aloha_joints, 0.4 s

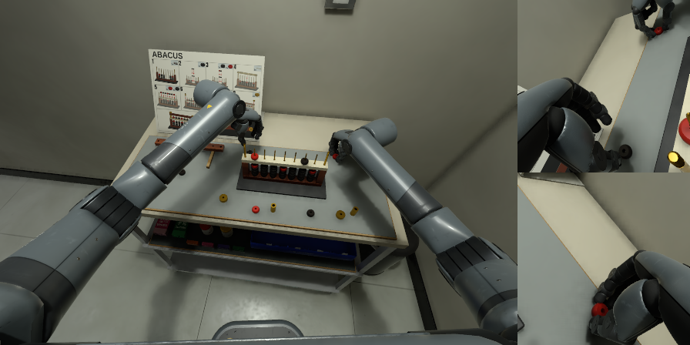R joints 25 37 -25 81 36 -54 12, 669 -295 29, 1 -1 -100, 98 20 1, 16, tips 17 30 124, 25 62 125, 6 63 125, -13 41 61. L joints 49 19 -37 73 49 -64 -8, 683 14 108, 0 1 -100, -66 75 1, 35, tips 16 -21 124, 26 -72 125, 6 -72 124, -13 -40 67. Torso joints 687. Camera 124 -2 635, 62 -2 -79, -3 -100 0
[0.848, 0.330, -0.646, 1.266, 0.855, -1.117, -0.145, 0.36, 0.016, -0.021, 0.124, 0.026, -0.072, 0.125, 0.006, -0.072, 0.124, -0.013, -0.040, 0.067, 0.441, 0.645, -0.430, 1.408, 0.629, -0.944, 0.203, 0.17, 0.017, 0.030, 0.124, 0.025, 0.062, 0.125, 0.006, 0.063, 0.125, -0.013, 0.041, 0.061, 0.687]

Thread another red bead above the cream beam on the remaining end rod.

[0.923, 0.270, -0.657, 0.993, 1.039, -1.034, -0.490, 0.36, 0.016, -0.020, 0.124, 0.026, -0.073, 0.125, 0.006, -0.072, 0.124, -0.013, -0.040, 0.066, 0.441, 0.642, -0.431, 1.399, 0.630, -0.937, 0.200, 0.01, 0.018, 0.037, 0.122, 0.025, 0.059, 0.124, 0.006, 0.060, 0.124, -0.013, 0.041, 0.060, 0.687]
